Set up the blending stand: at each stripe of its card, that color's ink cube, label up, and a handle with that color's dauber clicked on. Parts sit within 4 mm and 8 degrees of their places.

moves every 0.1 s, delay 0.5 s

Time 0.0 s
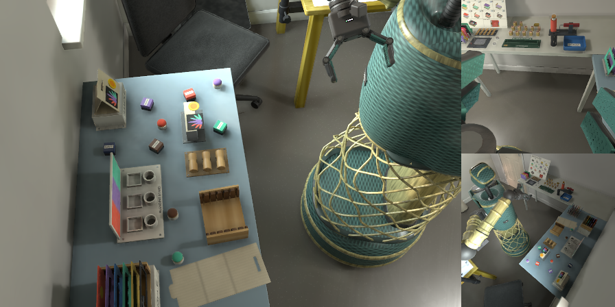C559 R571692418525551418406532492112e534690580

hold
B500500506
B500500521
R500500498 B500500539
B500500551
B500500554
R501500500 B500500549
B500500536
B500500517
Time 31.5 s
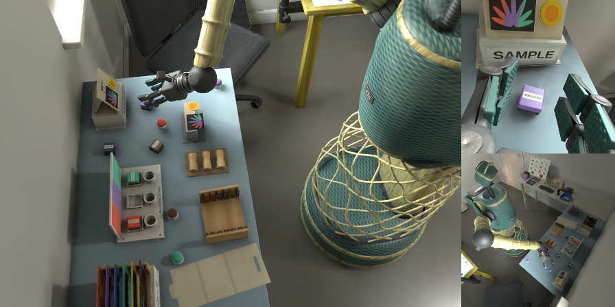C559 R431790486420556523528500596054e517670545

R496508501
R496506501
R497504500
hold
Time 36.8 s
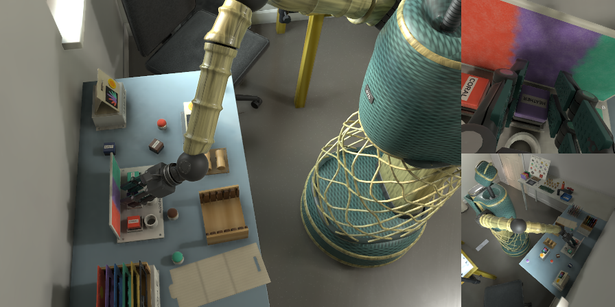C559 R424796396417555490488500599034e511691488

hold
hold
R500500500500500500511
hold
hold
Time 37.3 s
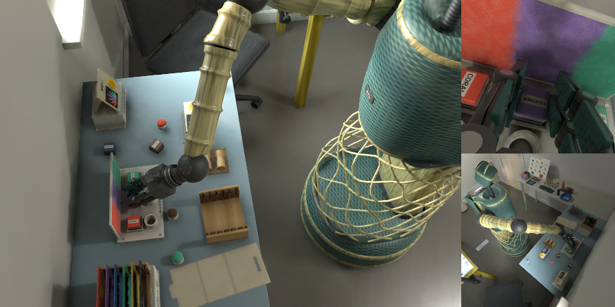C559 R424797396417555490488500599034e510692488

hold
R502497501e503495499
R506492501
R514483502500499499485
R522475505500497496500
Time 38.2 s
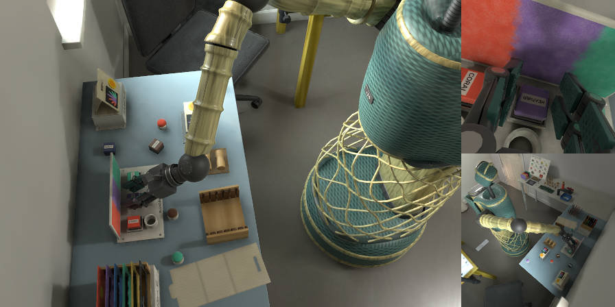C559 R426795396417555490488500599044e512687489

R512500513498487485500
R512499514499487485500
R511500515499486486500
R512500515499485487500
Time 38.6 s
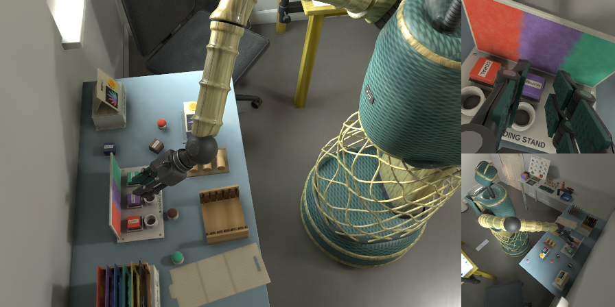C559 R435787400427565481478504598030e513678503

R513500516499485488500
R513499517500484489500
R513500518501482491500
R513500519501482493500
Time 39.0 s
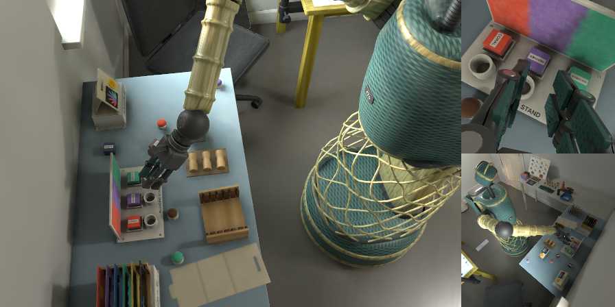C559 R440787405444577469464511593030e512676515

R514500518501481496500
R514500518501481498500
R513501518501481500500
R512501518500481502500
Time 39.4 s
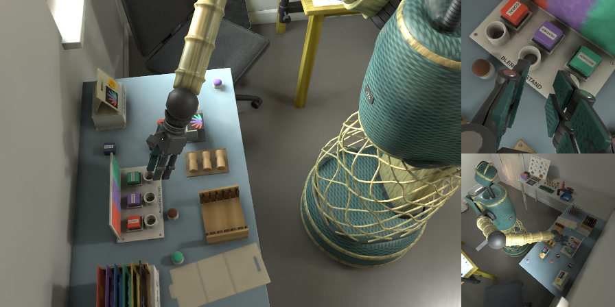C559 R446787412467585459447519583030e508684534

R512500516499481503500
R511500515498482504500
R510499515497483505500
R510500515496483506500
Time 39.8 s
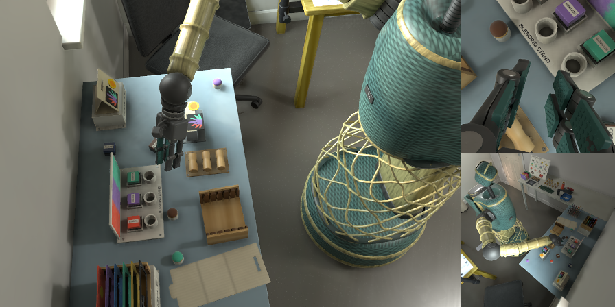C559 R452787420484587454428522566030e506696551

R510499514495483507500
R510500513494484507500
R509499512492485507500
R509500512491485506500
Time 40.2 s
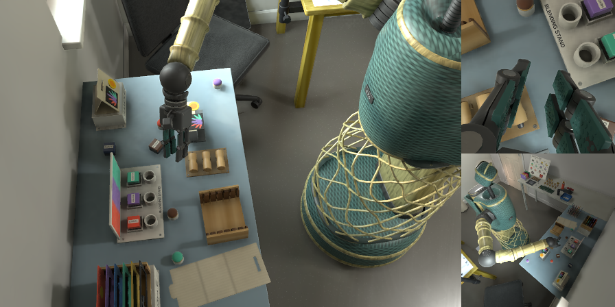C559 R457787429494586450410517540030e506706566

R508501511491485505500
R508502509491486505500
R507504505492490504500
R505507501495494502500
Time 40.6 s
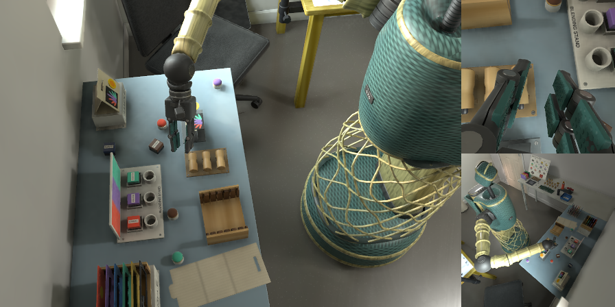C559 R462787435499582442402509515030e509715578

R503507499497496500500
hold
R500500499500500500500
hold
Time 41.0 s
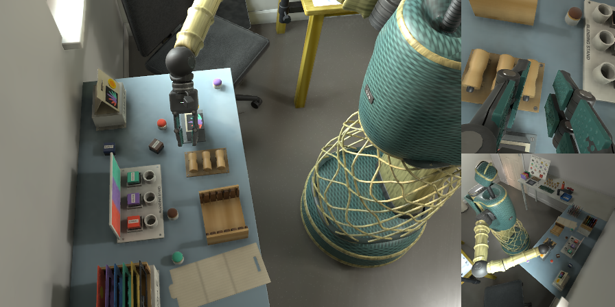C559 R465787439505574433400502495030e511725585

hold
hold
hold
R501500500
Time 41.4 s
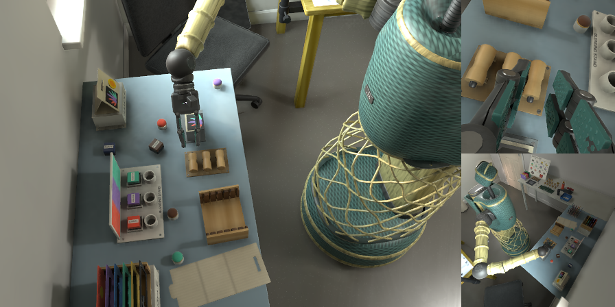C559 R467790439509571430401500488030e511730587

hold
hold
R500500499
hold
R500501499
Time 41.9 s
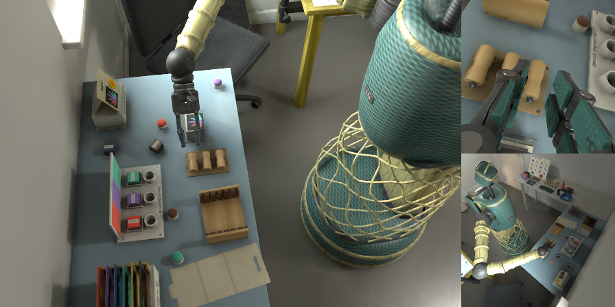C559 R466790439508571430401500488030e511730587

R500504498
R501509496
R501515493
R501520490
R501519490
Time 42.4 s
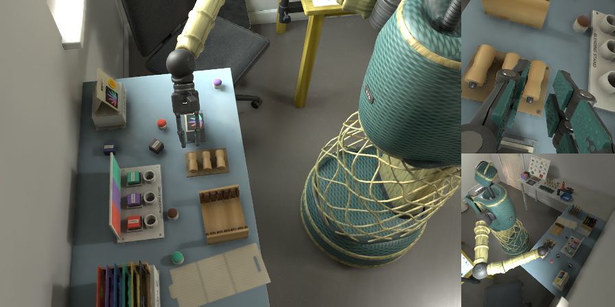C559 R467790439508571430401500488030e511730587

R501514492
R501510495
R501507496
R500504497
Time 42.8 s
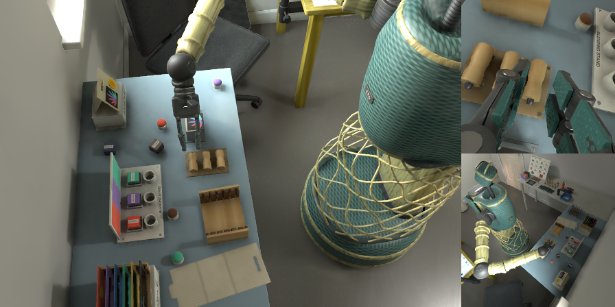C559 R467794437508571430401500488030e510732585

hold
hold
R501499500500500500490
hold
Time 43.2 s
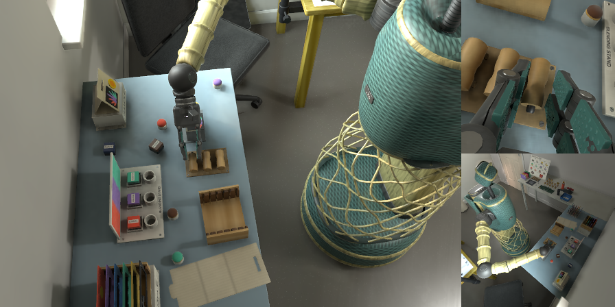C559 R467800434508571430401500488030e509735582

hold
R500500500500500500492
R500499500
R500493500
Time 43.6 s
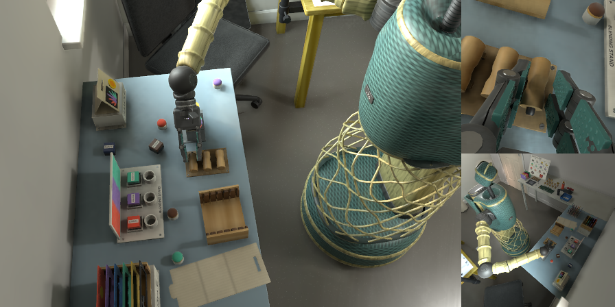C559 R467802433508571430401500488030e508735582

R500485499500499500504
R500475497502497500500
R499468494505494501500
R497471491508489502500
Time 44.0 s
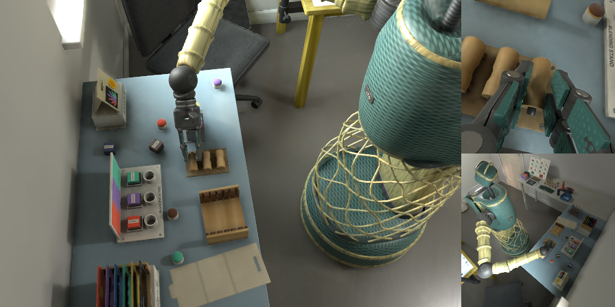C559 R467801433508571430401500488024e508735582

R496480488510486502500
R495488487511485503500
R496494488511485504500
R496496488510485505500
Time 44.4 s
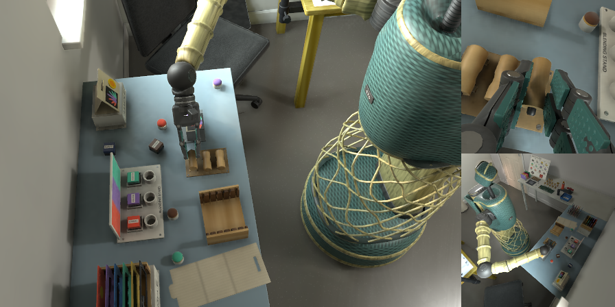C559 R467793433510572432401500485024e508730579

R495497488510485505500
R495500488510486506500
R495501488509486507500
R495500488509485507500
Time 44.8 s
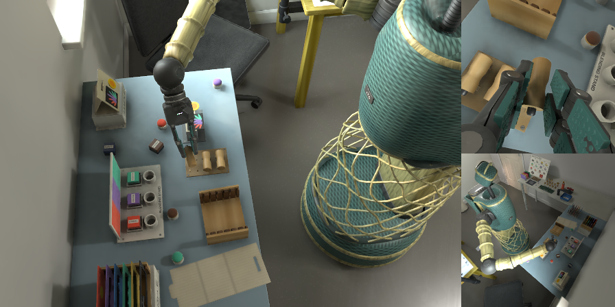C559 R465786428519581444405500468024e504725569

R495499488509485507500
R495500487508486508500
R495501487508486509500
R495500488507485509500
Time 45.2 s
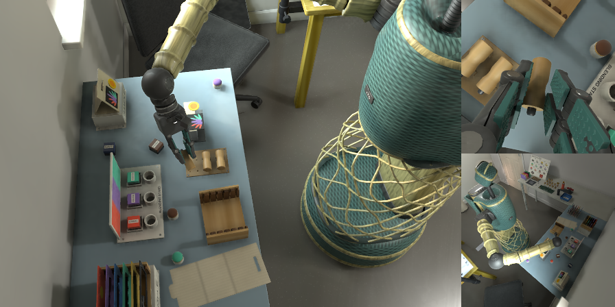C559 R463785423524590464417500445024e499719550

R495500488507485509500
R494500488506485509500
R495500488506485510500
R494500488505486511500
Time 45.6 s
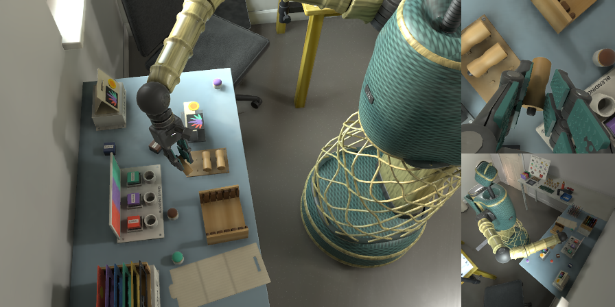C559 R460785418521596479429500429024e498716539

R495500488504486511500
R495501488504485510500
R494501488503485510500
R494500487502485511500
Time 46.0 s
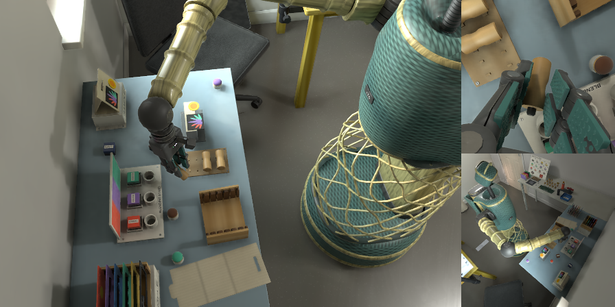C559 R458785413511599493447500415024e498712526

R495499487502485512500
R495499487501486511500
R495500487501486511500
R494500487500485511500
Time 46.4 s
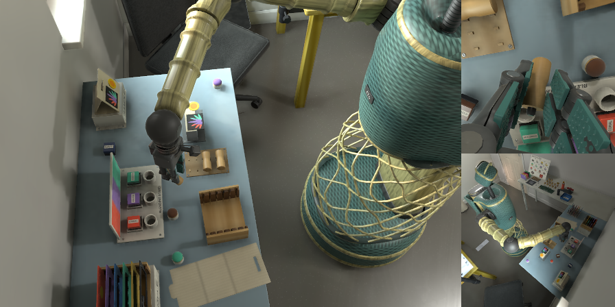C559 R455785407494600502470500404024e500707516

R494500488499485511500
R495500488499485511500
R495500487498486511500
R494500487497486511500
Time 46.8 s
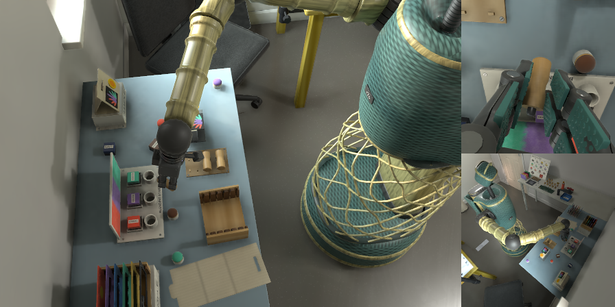C559 R452785402479598502490500401024e501705513

R494500487497485511500
R495500487496485511500
R495501487495485510500
R495501487495485510500
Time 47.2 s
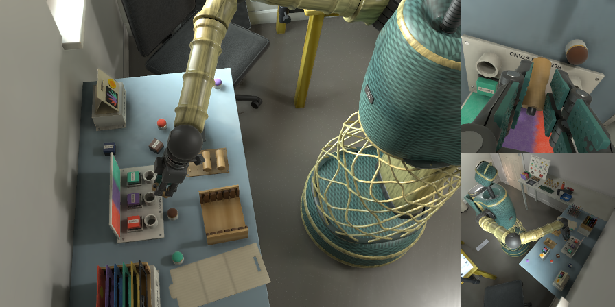C559 R450785397463593496513500401024e501703512

R495501487494486510500
R495501488494486509500
R496502489495488507500
R497503493496491505500
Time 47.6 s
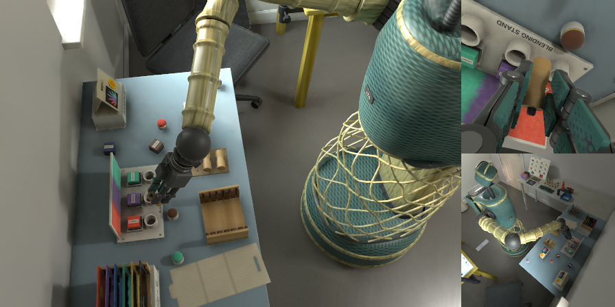C559 R447785391451585482535500406024e501703513

R498503495497494504500
R499502498
hold
hold
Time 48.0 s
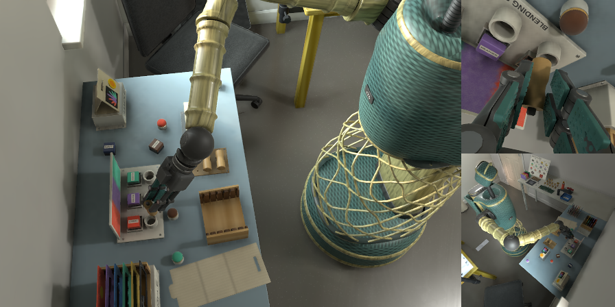C559 R445786385445576464555500416024e500705517

R500504500
R499508500499500499500
R499510499
R499510500
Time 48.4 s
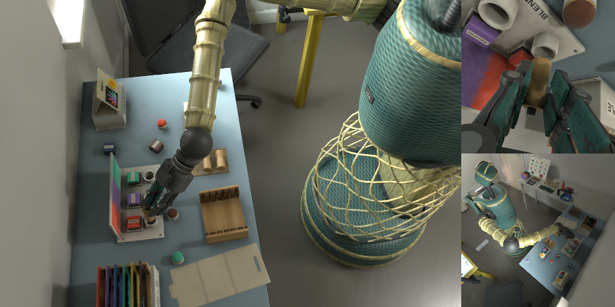C559 R444787383444571456562500422024e500707519

R500510500
R501511500
R501511500
R500509499
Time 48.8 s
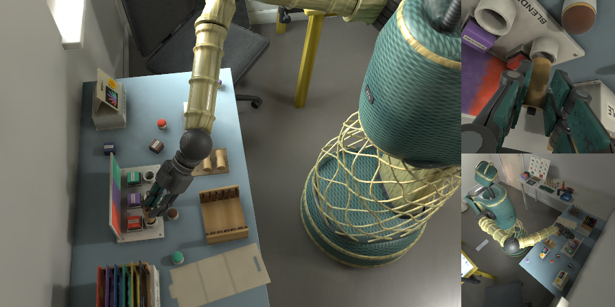C559 R443790383445571456562499422024e499709519

hold
R500501500
hold
hold
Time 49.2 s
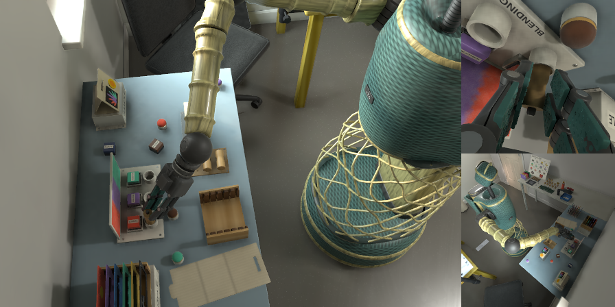C559 R443794383445571456562499422024e499711518

R501500500500500500511
hold
hold
hold
R500498500
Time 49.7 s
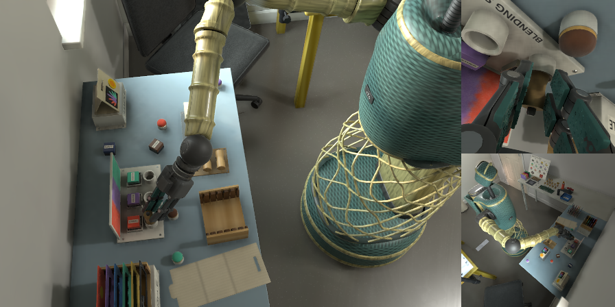C559 R443796383445571456562499422024e498713518

R503494502
R507489506501501499500
R512482512502503498500e503485510
R517478517503506497495e504482512
R515483519504510494500
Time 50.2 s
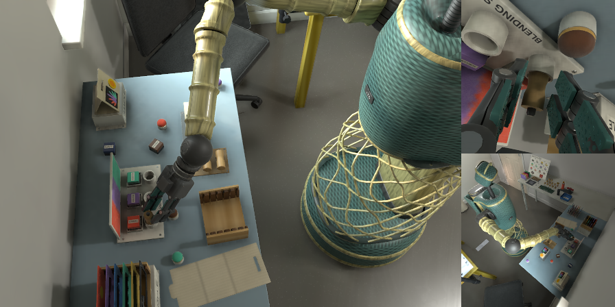C559 R443796383445571456562499422035e499712518

R512491518505514492500
R509497515506515491500
R508499514506515490500
R508499515505515490500
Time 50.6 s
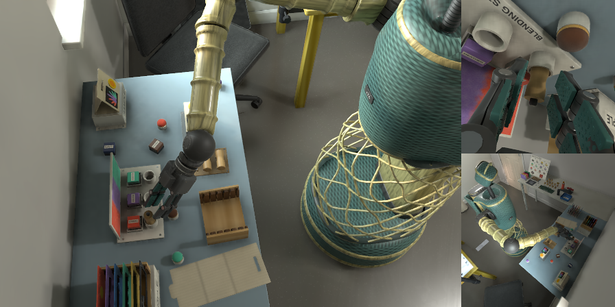C559 R446792385445572458561499420035e499708520

R507500515504515490500
R507501514503515489500
R507501514503515489500
R507500514503515490500
